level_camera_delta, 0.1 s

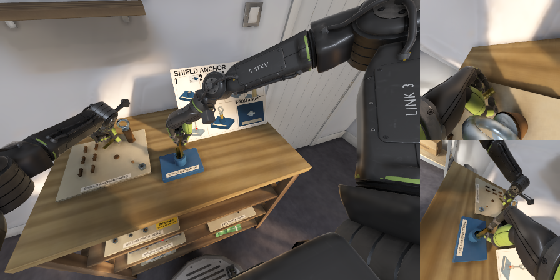R -96 368 353, -7 100 -3, -100 -7 5, 0, tips 15 40 125, 17 54 126, 7 44 67, -10 41 60, -21 40 54. L -433 493 483, 3 100 6, 91 0 -41, 16, tips 17 -25 106, 17 -70 107, 7 -43 73, -10 -40 65, -21 -39 59. Base. Camera 498, 0 71 70, 100 0 0

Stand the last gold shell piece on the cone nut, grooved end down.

R494501500499500500500t500506498i501494498m500500500r500500500l500500500 L500500500500500500498t500499501i500502500m500500500r500500500l500500500 B500500500
